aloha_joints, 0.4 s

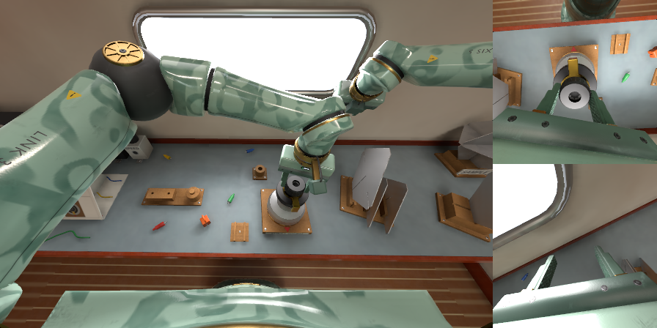R joints 124 47 -125 101 -129 70 56, 604 -309 264, 55 -15 -82, -26 -96 0, 72. L joints 106 -13 -105 83 -104 88 -130, 371 -135 184, 0 0 -100, 30 95 0, 53. Torso joints 343. Base. Head 0 52. Camera 139 0 572, 62 0 -79, 0 -100 0
[1.852, -0.220, -1.835, 1.454, -1.818, 1.538, -2.275, 0.48, 2.157, 0.829, -2.185, 1.756, -2.251, 1.214, 0.981, 0.66, 0.343, 0.000, 0.000, 0.000, -0.002, 0.907]

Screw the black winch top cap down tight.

[1.860, -0.221, -1.837, 1.454, -1.810, 1.535, -2.517, 0.58, 2.160, 0.829, -2.184, 1.757, -2.250, 1.216, 0.979, 0.66, 0.342, 0.000, 0.000, 0.000, 0.001, 0.907]
